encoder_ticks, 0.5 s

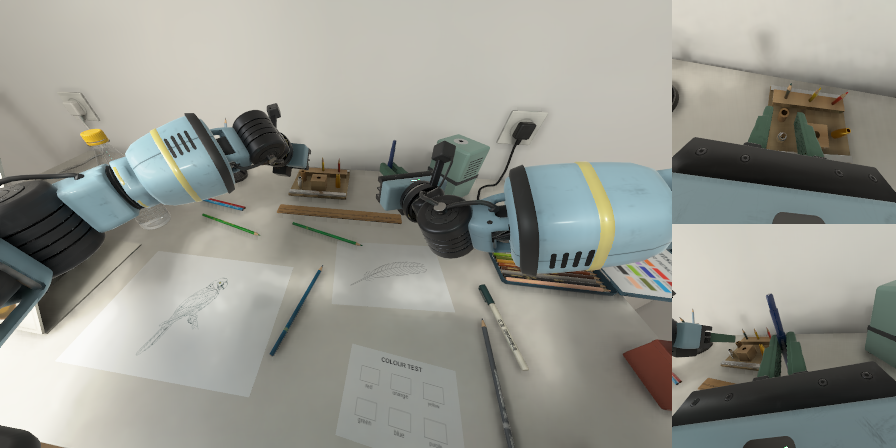R joints 147 26 -123 106 -4 -55 -59, 704 -50 125, 94 34 -9, 34 -94 -2, 10. L joints 123 30 -80 77 -132 59 49, 793 179 71, 76 -7 -64, -10 -100 0, 31. Torso joints 206. Base. Camera 258 10 368, 73 9 -68, 12 -99 0
3718,2343,650,3256,2000,1421,1382,10,3452,2393,1135,2929,548,2723,2607,31,206,0,0,2048

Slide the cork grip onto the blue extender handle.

3718,2343,650,3256,2000,1421,1382,0,3419,2348,1129,2836,532,2666,2585,23,206,0,0,2048
